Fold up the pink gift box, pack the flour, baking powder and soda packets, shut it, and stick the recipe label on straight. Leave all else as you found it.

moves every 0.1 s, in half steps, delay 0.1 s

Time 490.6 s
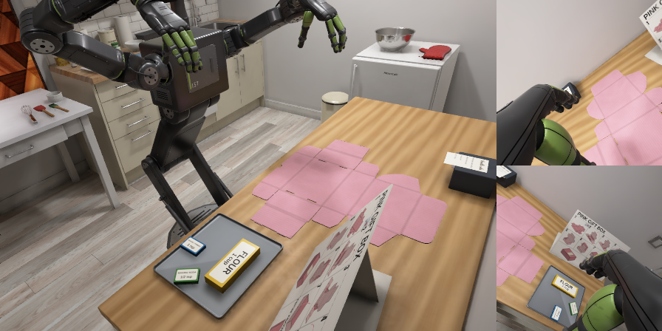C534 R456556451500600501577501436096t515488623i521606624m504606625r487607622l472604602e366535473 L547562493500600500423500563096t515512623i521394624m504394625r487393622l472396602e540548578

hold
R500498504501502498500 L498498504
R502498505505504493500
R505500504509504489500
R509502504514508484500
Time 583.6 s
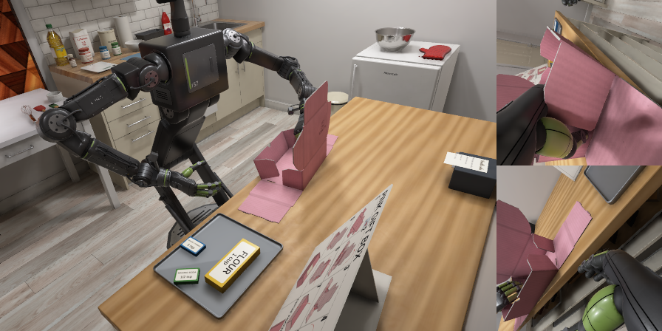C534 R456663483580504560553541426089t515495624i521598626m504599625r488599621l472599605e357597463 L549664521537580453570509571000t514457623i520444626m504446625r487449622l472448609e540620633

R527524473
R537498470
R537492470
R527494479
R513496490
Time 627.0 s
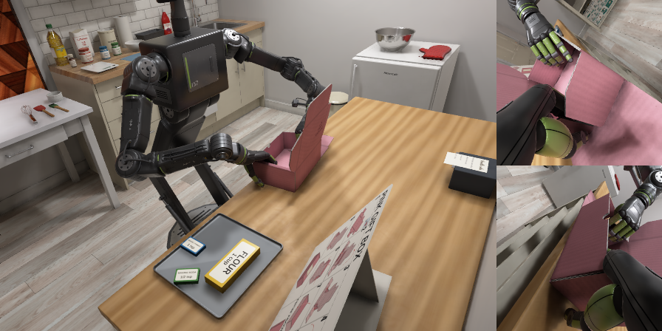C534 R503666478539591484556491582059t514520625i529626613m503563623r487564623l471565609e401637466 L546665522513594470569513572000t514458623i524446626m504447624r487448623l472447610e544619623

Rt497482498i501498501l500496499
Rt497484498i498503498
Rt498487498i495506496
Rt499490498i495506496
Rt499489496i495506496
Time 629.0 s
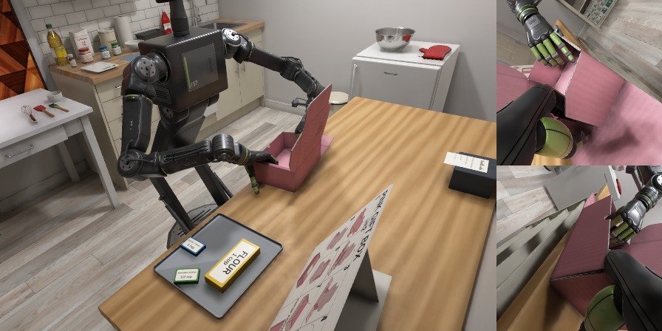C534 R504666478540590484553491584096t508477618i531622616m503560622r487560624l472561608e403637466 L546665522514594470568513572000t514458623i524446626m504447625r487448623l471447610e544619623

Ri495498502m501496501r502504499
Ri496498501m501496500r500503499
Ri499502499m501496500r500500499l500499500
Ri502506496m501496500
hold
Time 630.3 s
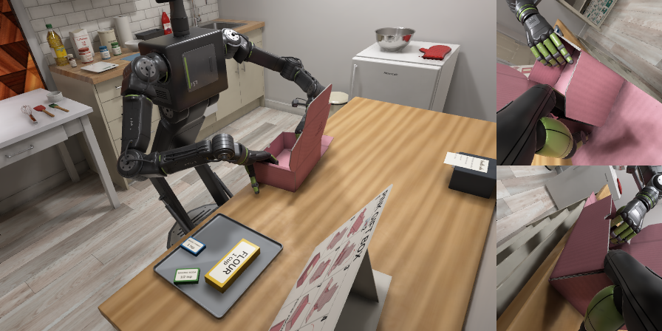C534 R504666478540590484553492584096t508477618i526621617m505559626r488564622l471563608e403637466 L546665522513594470568513572000t514458623i524446626m504447624r487448623l472447610e544619623

R502500496498500499500
R507498494500498500500i503506496m499498499
R513498490i504505496m499496498
R516500488i503506496m499495497
R517500490500498500500i500504497m499493497
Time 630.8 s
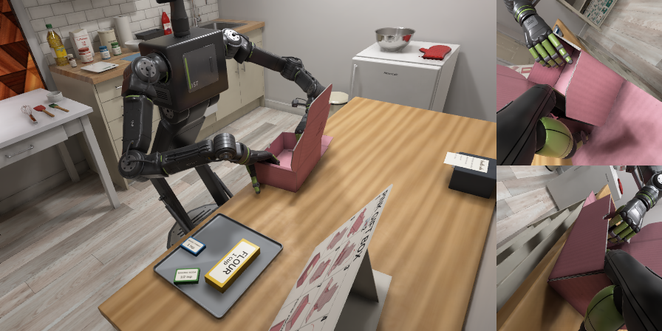C534 R505665477539591484553492585096t508477618i529624615m504560626r488564622l471563608e404637466 L545665522513595470568513572000t514458623i524446626m504447624r487448623l472447610e544619624

R517498490499498502500i499503498m499493497
R516498488
Rm501495498
R506500496500500500500m502496499
Rm501497500
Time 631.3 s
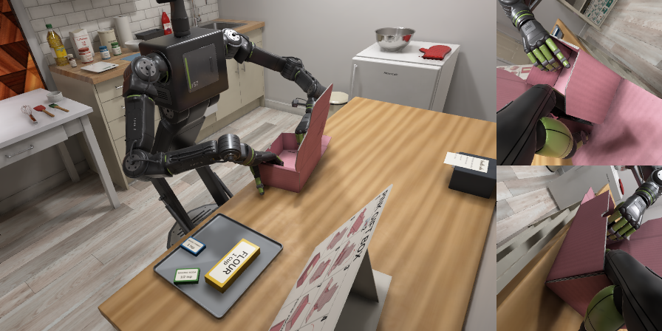C534 R508665475539591485552492585096t508477618i528626613m503557624r488564622l471563608e407636465 L546665522513595470568513572000t514458623i524446626m504447624r487448623l472448610e544619624

Rm501498500
R503500497500500500500m501500501
R502500495504496500500m501501500
R503500493510492502500m500501500
R503502493512490503500m499500499
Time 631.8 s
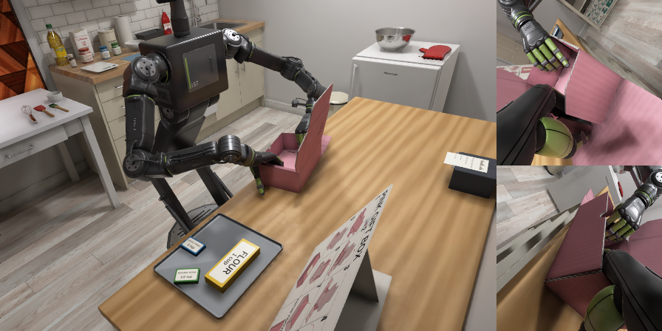C534 R508665475539591488550490586096t508477618i528626613m505559626r488564622l471563608e408636465 L546665522513595470568513572000t514458623i524446626m504447624r487448623l472448610e544619624

R504502495513492501500m499499498
R504508495m499497498
R504514495m499495498
R502518496m499494498
R501524494m500495499
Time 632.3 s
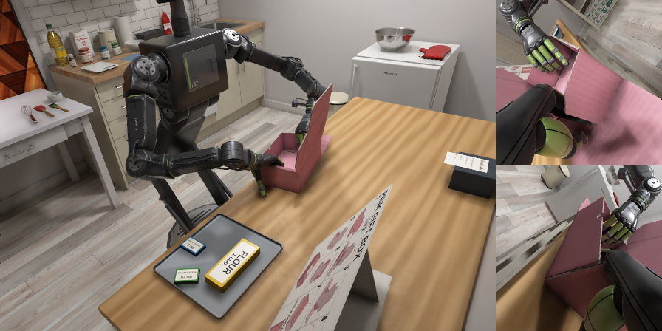C534 R509666475539592496546485588096t508477618i528626613m503558624r488564622l471563608e410636465 L546665522513594470568513572000t514458623i524446626m504447624r487448623l472447610e544619624

R501530492502498501500m500497500
R500534491m501498501
Rm501501501
Rm501503501
Rm501504501
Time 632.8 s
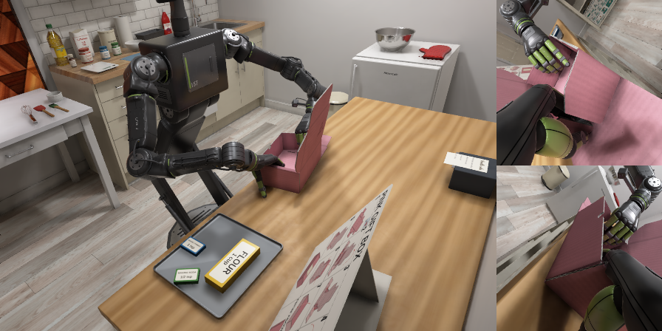C534 R509667475538593497546485588096t508477618i528626613m504557626r488564622l471563608e411636465 L546665522514594470568513572000t514458623i524446626m504447624r487448623l471447610e544619624

R500532491m501504500
hold
Rm500499498
Rm499495498
Rl501498500
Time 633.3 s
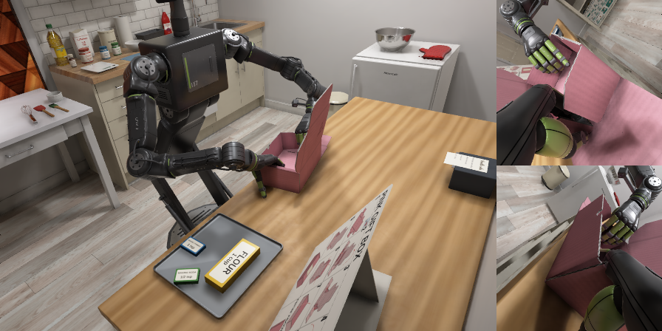C534 R509667475537593497546485588096t508477618i528626613m505562625r488564622l471563608e411636465 L546665522514594470568513572000t514458623i524446626m504447624r487448623l472447610e544619624

Rm499492496r499492497l501494499
Rm500492496
Rr500492497l502494499
Rm501493496r501493497l502494498
Rm501493496r501494498l503494498
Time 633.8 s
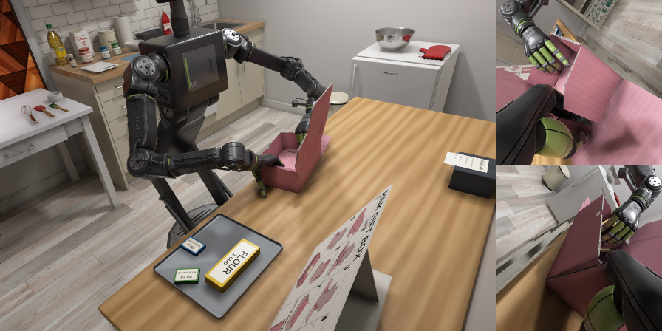C534 R509667476537593497546485588096t508477618i528626613m504555622r487556619l472557607e411636465 L546665522514594470568513572000t514458623i524446626m504447624r487448623l472447610e544619624

Rm501493496r501494498l503494498
R499530488499500497500m500493495r501494497l503495497
Rr501493497l503495497
Rm500493495r501493496l503495497
hold
hold
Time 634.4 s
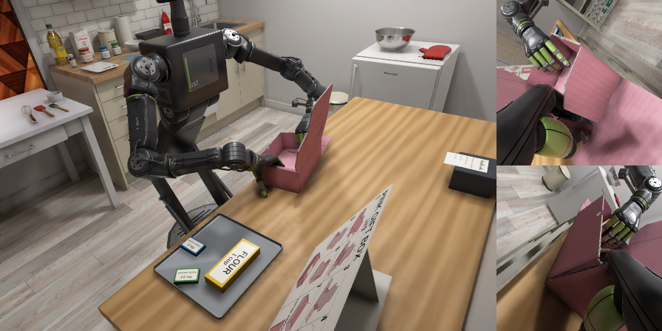C534 R509667476537593497545485588096t508477618i528626613m504550619r488551617l475553605e412636465 L546665522513594470568513572000t514458623i524446626m504447624r487448623l472447610e544619624

Rt500497499m501496499r501495498l501497500
Rt499494496m501495498
Rt499493496r500494498
Rm501494497r500493496l501496499
Rm501494496l502495498
Rm501493495l503495497
Rl503495497
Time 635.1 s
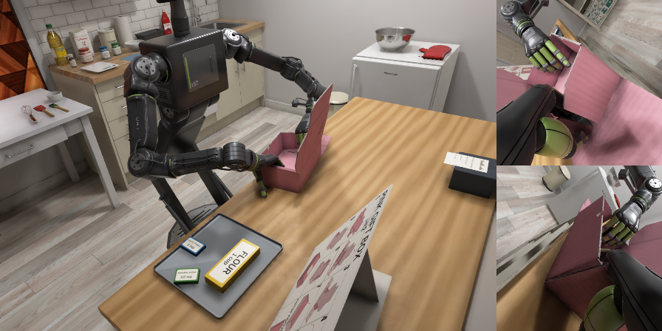C534 R509667476538593497545484588096t507472615i528626613m505549620r487550617l474552606e412636465 L546665522513594470568513572000t514458623i524446626m504447624r487448623l472447610e544619624

Rl503495497
R494530484
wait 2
R494534484
R496538485
R496542485
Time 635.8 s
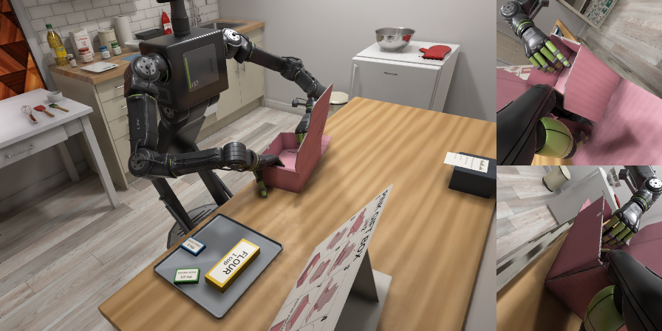C534 R510667476538593497544484588096t507472615i528626613m506548619r488549616l475551605e412636466 L546665522513594470568513572000t514458623i524446626m504447624r487448623l471447610e544619624

R496544485
R496544485
hold
hold
L501518503504500502500t503484493i497510496m500504498r501504498l501502499
L499502502502500501500t499500500i500501500m500501500r500501500l500500501
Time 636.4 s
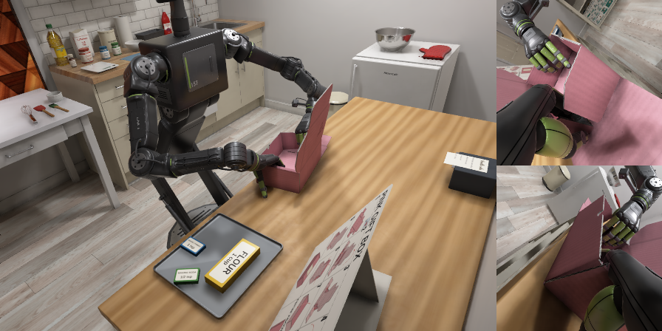C534 R510667476538593497545485588096t507472615i528626613m506548618r488548616l475550604e412636466 L546665522514594470568513572000t514458623i524446626m504447624r487448623l471447610e544619623

L497498501499500502500t500502500i500498500m500498500r500498500l500498500
L496488500t500503500i501496500m500496500r500496500l501497500
L487454499t501509500i500491499m500488500r499486499l500486499
Rm499499500r501498500l501499500 L477420497t502511500i499489499m500490500r501487498l502486498
Rt500497498r501498500l500501501 L470408489502498501500t502510501i498492500m500494501r501492499
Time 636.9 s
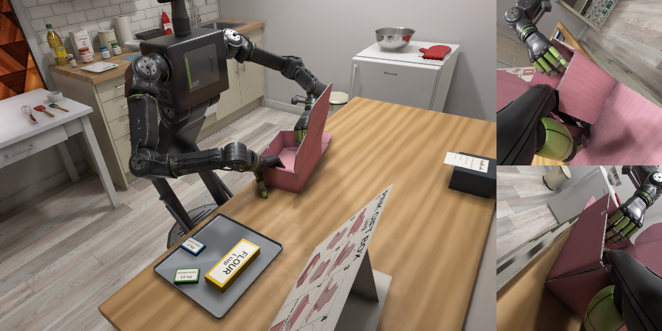C534 R510668476537593497545485588096t507472615i528626613m506546617r488546614l476548603e412636466 L544661523513594469569514571006t513463624i525442626m504441625r486442623l471441610e544618625

Rt502497498m500499501 L467412477i497497500m500499500l501497499e519466482
Rt503496498i501497502m500497500r501497500 L466426452502492501500t501501500r501501500l500501500
R494534493t504498499m500496500r501496499 L467444431502486501500t500499500
Rt505499500m499495499r501495498 L466462413502482501500
Rt506500501i501496503m500496498r500496497 L468476403500478500500t500499500
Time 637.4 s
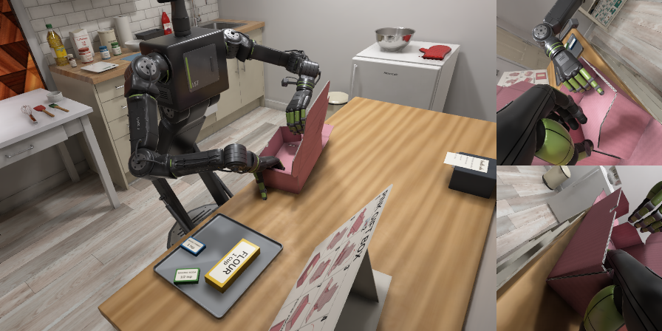C534 R510669476538593496545485588096t506469612i528627613m505547619r489546616l476548604e411636466 L536640514515595471564513576022t515472624i521435625m504436625r488434622l473432609e549611617

L470482399500476500500
L471482402500476500500
Rt506502502i500501499r499501500 L469486401500478500500
Rt507503503i500499500m500498499r499502499 L466496402500482500500
Rt509503503i500497502 L462512407500490500500
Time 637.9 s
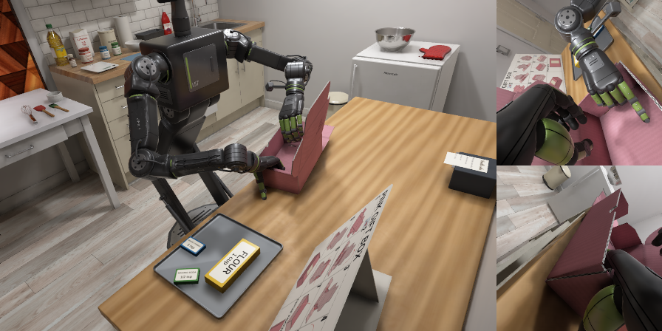C534 R510669476537593496545485588096t508468612i528626613m506546619r489545615l476548604e412636466 L528634489520595476547512587021t515471624i521435625m504436625r488434622l473432609e547610591

Rt510503503i501497502 L463524416500496500500
Rm499498499r501499500 L475528448
Rt509502502r501497500 L491526481
L501526498
L503524499
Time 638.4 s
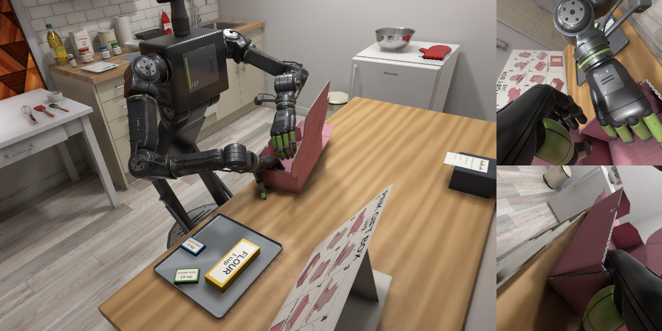C534 R510668475538592496545486588096t510469613i528628612m506547619r489547615l476548604e412636466 L520639473521595477543512590021t515471624i521435625m504436625r488434622l473432609e541612575

Rt507500501i500497502r500499500 L501516498
Rr500499499
Rt507500501i501497502r500498499
Rt507501501
Rt508501502r501497498
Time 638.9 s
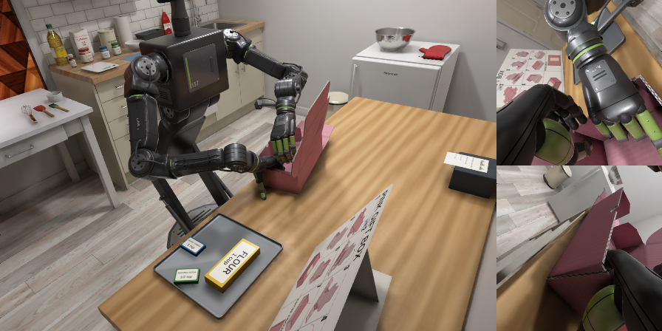C534 R510668475538593496545486588096t510469613i528628612m506547619r489546615l476548604e412636466 L520642473521595477543512590021t515471624i521435625m504436625r488434622l473432609e540614576

Rt508502502i502497502r501496498
L502500496
Rt505499500i500497502r500499500 L501502492
hold
Rt506500501
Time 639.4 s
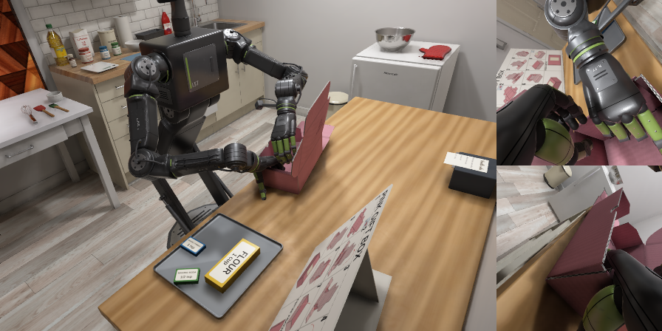C534 R510669475538593495545486588096t510469613i528628612m506547619r489546615l476548604e412636466 L521642472521595477543512590021t515471624i521435625m504436625r488434622l473432609e540614575

Rt506501502r500499499
Rt507501502i502497503r500498498
Rr500497498 L500500496
L497502488500502500500
L494504480500504500500
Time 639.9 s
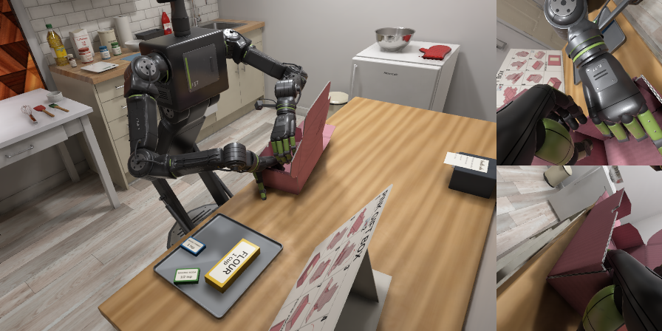C534 R510668475538592494546487588096t510471615i528628612m506548619r489547615l476548604e411636466 L520642472521595477543512589021t515471624i521435625m504436625r488434622l473432609e540614575

L494510480500504500500
L496514485500504500500
L499516493
L501514498
L502514501
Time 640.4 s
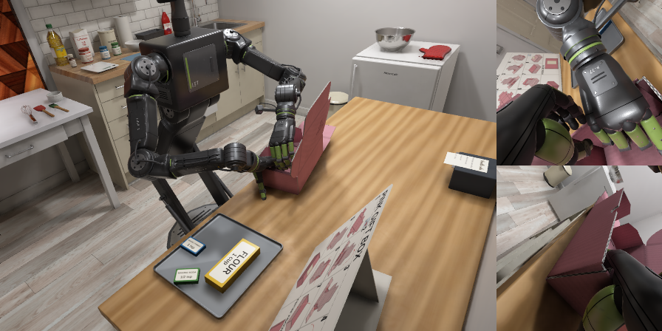C534 R510668475538593494546487588096t510471615i528627613m506547619r488546615l476548604e411636466 L519645468520595476546512588021t515471624i521435625m504436625r488434622l473432609e538614572

L500512500
Rt506498499i501499501r500499500
Rr501499500
Rt506499500i502497502r501498500 L503510499
Rt507500501i503497502r501498499
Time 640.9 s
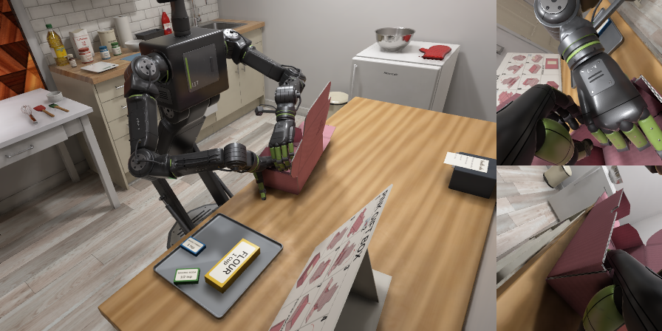C534 R510669475538593495546486588096t510469613i527628613m506547619r489546615l476548604e411636466 L519646468520595475546513588021t515471624i521435625m504436625r488434622l473432609e538615573

Ri504497502
R493530495t508500501i504496502r500498498 L502516501
R494526493501500498500 L504520502503502499500i500501501
R494518493 L505520504
R495510491500502500500 L506520507
R495502491498502499500 L507516510i500504499
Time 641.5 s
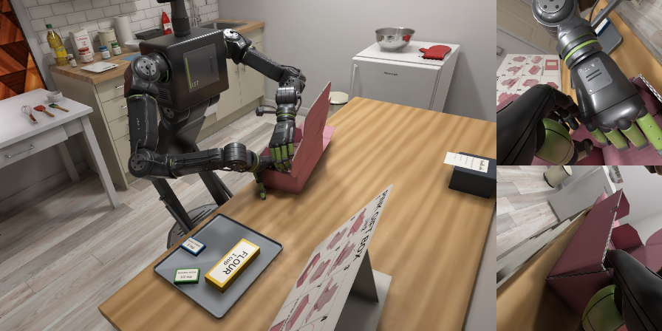C534 R510668475537593495546487588096t512469614i529627613m506547619r489546615l476548604e411636466 L519647469520594474547514587022t515471624i521433626m504436625r488434622l473432609e538616573

R496496489i497497502r500499500 L509516510i500505499
R497490492499502497500t505498499i494498502r500498499 L508518512
R500488496i496497502r500497498 L507518514i501506499
R501490498t501498498r500496497 L507518514
R500490500t498499499i502500500r500494496l500498499 L507518514
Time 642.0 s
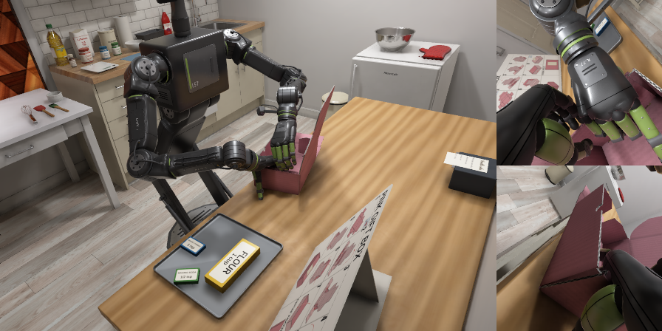C534 R509667473537593492547489588096t519469614i526623615m506546619r489547616l476549605e411636465 L520646470520594474547515587022t515471624i520433626m504436625r488434622l473432609e539616575

Rt497500500i501500500r501493496 L507522514i501508499e504498506
Rt498501501l501497498 L505526513i501510498
R501496498i501500500r502494496 L505530513i501512498
Ri501500500 L506536511i500513497
R499498497i500501500 L506538511i500514497
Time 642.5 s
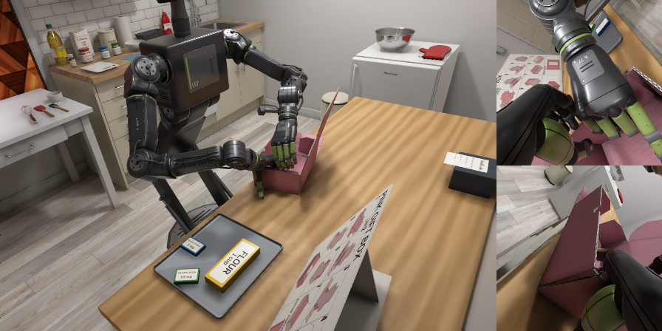C534 R510667474537593493546488588096t517469614i528621616m506545618r489546615l477548604e411635465 L521647471519594472547516587024t515471624i521430626m504436625r488434622l473432609e540615577

Rl500499500 L507538514510500498500i500515497
Ri500501499r500495497 Li501516496
Ri500503498r500496497l499500501 Li501517496
Ri500503498 Li501518496
Ri500500501l499500501 Li501519495
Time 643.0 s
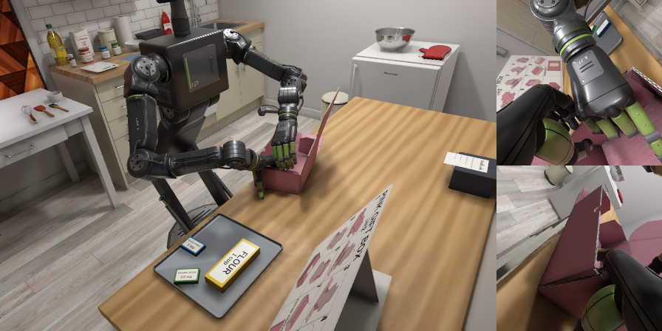C534 R510667474537593493546488588096t517470614i528623615m506545618r489546615l477548604e411635465 L521647470519594471547517587023t515471624i520430626m504436625r488434622l473432609e540616577

Ri500499500l499500500 L507538514512500499500i501520495
R499498497i500501499 L510538513515500505500
R498498495i501504497l500500499 L510538513519500511500i500521494
Rr501495496 L510538513520500515500i500522494
Rr501494496 L510538513519500517500
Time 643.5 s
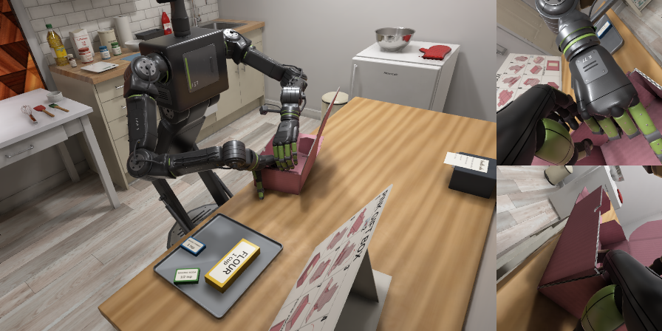C534 R509667473537592493546488588096t517470614i528622616m506546618r489547615l476549605e411635465 L521647470513596474546517587023t515471624i521431626m504436625r488434622l473432609e540615576

Ri500503498l501498498 L509538515521500518500i499523493
Ri500503498 L509538515521500518500i499523493m500499501
Rl502497498 L507538514520502515500i498524492
Rm499498499r500494497 L506536516519502513500i498524492m500497502
Rl500497500 L505536518516502509500i498525492m500496503
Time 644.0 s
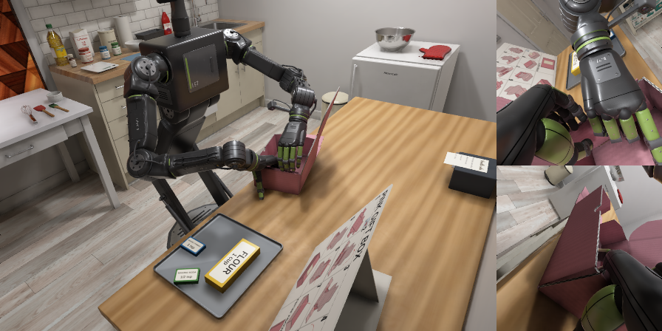C534 R509667473537593493546488588096t517470614i528627613m506546619r489547615l477549604e411635465 L521647470495598482543519588021t515471624i522432626m504438623r488434622l473432609e538615573

Rl500497500 Lm500495504
Li499526491m500494504
Rl500497500 L504536517512500499500m500493504r500501500
Rr502494496l500498499 Li499527490m500492505
Lm500491505
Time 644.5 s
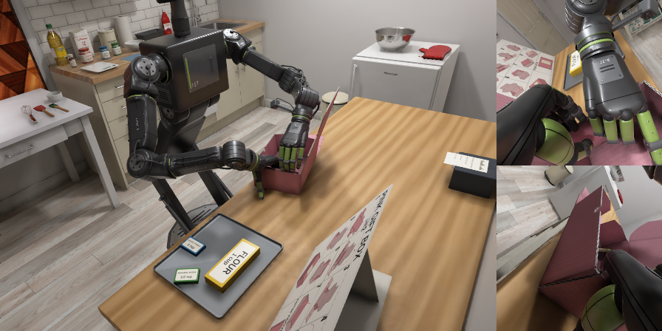C534 R509667474537593493546488588096t517470614i529627613m505546619r488546615l477548605e411635465 L521647470490598484542519589021t515471624i521432626m504439623r488434622l473432609e538615572

Rr501494496l500500499 Li499527489m500490505
R501496494497498492500l500500499 Li499528488m500489505r499502499
R501494494496494485500l500500499 Lm500488505
R503492493497492481500 Li499529488m500487506
R506490492497490481500l500499499 L505536518m500486506r500501500
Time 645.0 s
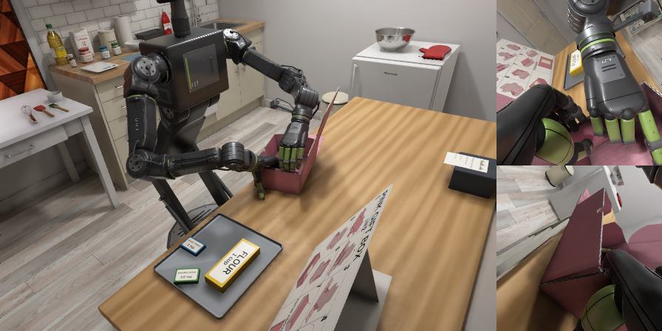C534 R510667473542591493543487589096t517470614i529627613m505546619r489546615l477549604e410636465 L521647470490598484542518589020t515471624i521433626m504440623r487435621l473432609e538615572

R506492492495490481500 Li500529487m500484506
R506494492496492483500l500498500 Lm500483507r501501500
R502504490499494488500 Li502530487m500482507
R500514491498498495500 Lm499481507
R499520488r500496497l499500501 Lm499480507
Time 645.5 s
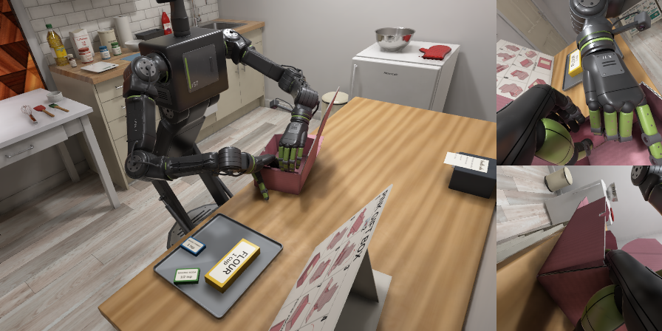C534 R511665473555584495533484593096t517470614i529627613m505545618r489545614l477548604e409637466 L521647470490598484542518589020t515471624i519432626m505440624r487435621l473432609e537615572

R497528488r500497498l499501501 Li498532486m498479507
R496534485 Lm498478506r500501500
R496538485r500501501l500500499 Lm498478506
R496540485 Lm497477506r500499500
Rr500501501
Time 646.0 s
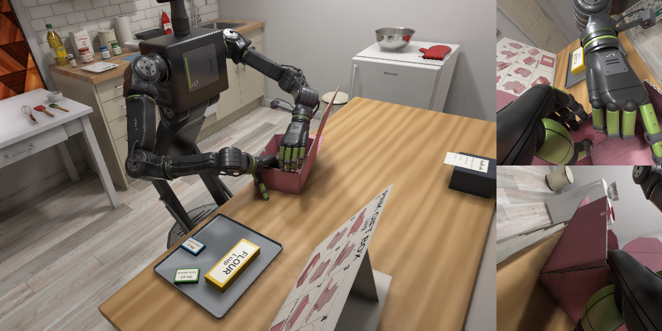C534 R511666473554584494534485593096t517470614i529627613m505545618r489546614l476548605e409637466 L522647470491598484540519590022t515471624i524430627m505438625r488436621l473432609e538615572

Rr501500500 Lm497477505
Rr501499499 Lm497476505
Rr501497499 L499534513513508501500
L500536511514508504500i495535485m497476505
R498540486 L500536509515506506500
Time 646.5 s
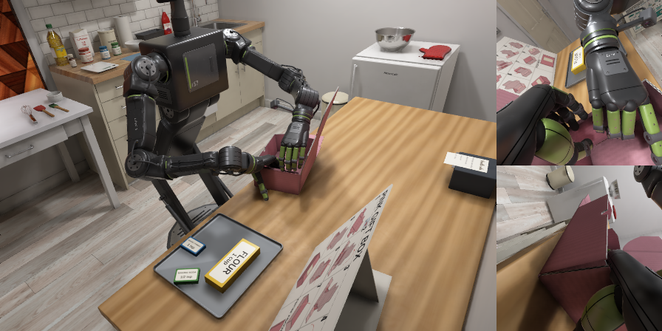C534 R511666472553585493535486593096t517470614i529627613m505546619r489547615l476549604e409637466 L522647470490598484540519590023t515471624i525429627m504437625r488435621l473432609e538615572

R498542486 L501536507514506508500m497475506
L503536503514506508500m498475506
R498544486 L505536504514506508500m498474506
L505538502516504509500m498473507
R498546486 L505538502516504509500r500499501
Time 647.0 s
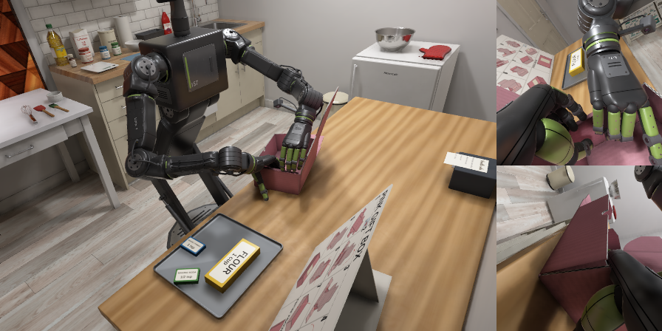C534 R511666472553585493535486593096t517470614i529627613m505546619r489546616l476549604e409637466 L522647470484598487540519589022t515471624i522430627m503438623r488435621l473432609e536615570

L506538501516504509500
R499546488r499499499 Lm499474506
Ri503497502 L500516496i500486507m501492501
Rt501498499i505496503 Li501480510m502495501
Ri503498502 Li501477510m502498501l498502501
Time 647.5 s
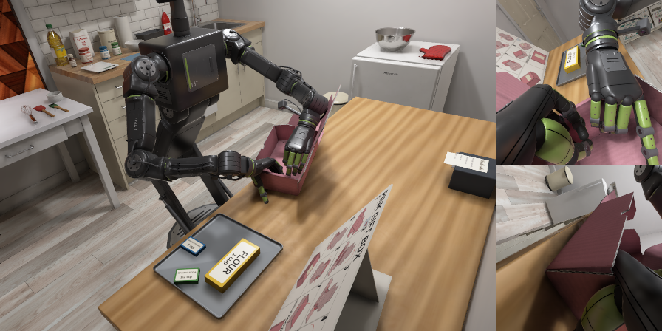C534 R510667471554584495534484593096t516469614i525629611m505546619r489545615l476548604e409637466 L522650471479597492541517590016t515472624i520460615m502421630r488434622l474432609e535615568

Rt501498498 L499512497i501486505m502500500l497502501
L498496499501500498500m502503499
L498476505496500494500i500497501m502504499
R501528498497500497500t500500501 L501448518493500486500m501508497l498501500
R503520499t499500500 L500428535491500481500m500510497
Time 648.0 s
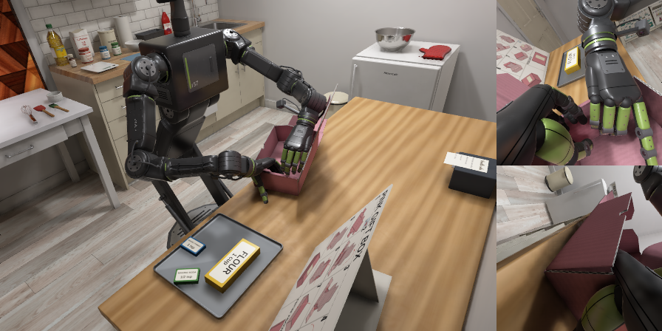C534 R511667471553584495534484593096t516467612i526628612m505545618r489545615l476548604e409637466 L522648471481598490541517590026t515471624i521436625m504425629r488434622l472433610e536615570

R503512499497500497500t498501501 L503430554488500477500m499508497l501499500e542476564
R503504499495500498500t497500500 L505444568484500476500e541482577
R503502499495502498500t498501500 L504462580482500470500
R502498501495502496500t499499499 L503480589481500468500
R499496502 L503494593480502465500
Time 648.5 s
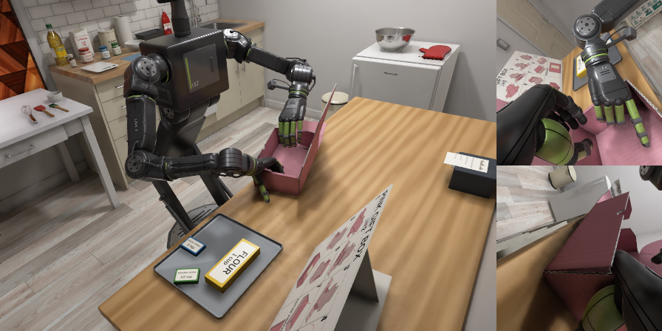C534 R511667471552585492535487593096t513471615i528627613m505545618r489545615l476548604e409637466 L524633486504597477545519587021t515471624i521436625m504435625r488434622l473433610e547610588

R499494502496502498500 L503502593480502465500
R500494504496502498500 L504508591481500468500
R500492504496502498500t500501501 L508512591485500474500
R500490504496502500500 L519522587492500483500
R501490503496502500500 L524526574
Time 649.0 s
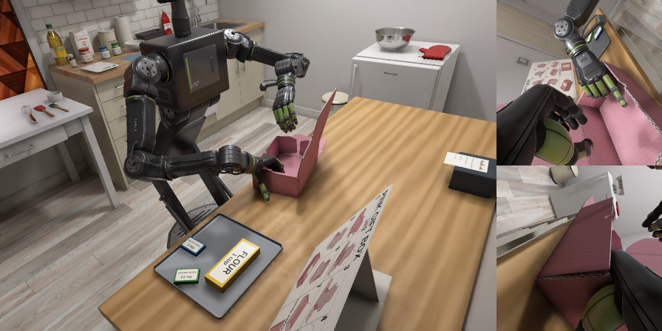C534 R511666471553584488536490593096t513469614i528626614m505544618r489545615l476548604e408637466 L527633509532586461550520584021t515471624i521436625m504435625r488434622l473433610e548613618

R501490503496502498500t500499500 L515518541498500499500
R500492500496502498500
Rt499497498 L498500499
hold
hold
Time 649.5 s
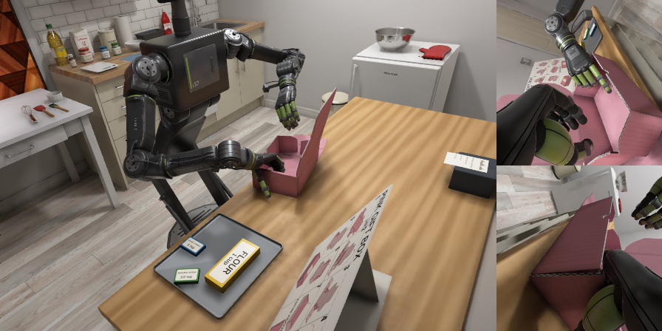C534 R512664471553583485538493592095t514475618i528626614m505544618r489545615l476548604e407636465 L531637519534584459551520584021t515471624i521436625m504435625r488434622l473433610e546611631

hold
hold
hold
R497496503
R494496504 L498496504
hold
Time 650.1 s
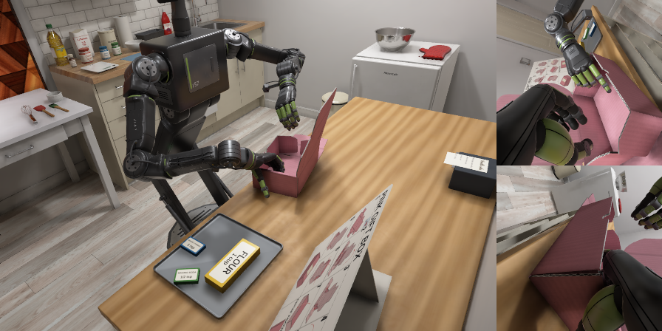C534 R511664471553583485538493592096t513470614i528626614m505544618r489545615l476548604e407636465 L531637519534584459551520584021t515471624i521436625m504435625r488434622l473433610e546611631

R495498502
R497498501
hold
Rt504501501i495497502m500507504r499507504l498506503
Rt503508505i494494504r500507504l499506503
Rt501515507i495493504m500507504r500507504l499506502
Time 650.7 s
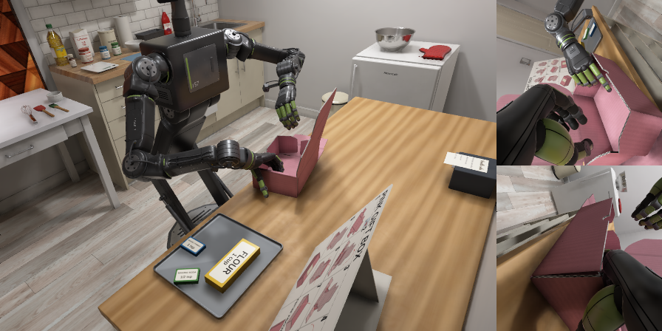C534 R511664471553583485538493592096t513470615i527625614m505545618r488547615l476549604e407636465 L531637520534584459551520584021t515471624i521436625m504435625r488434622l473433610e546611631

Rt497511505i499493504m500507503r500507503l499507502
Rt496515505i502492504m499507503r499507503l498506502
Rt497509503i502492504m499506503r499506502l498506502 L497498501
Rt499509503i501492504m500506502r500505501l498505501
Rt501510502i500492503m500504501
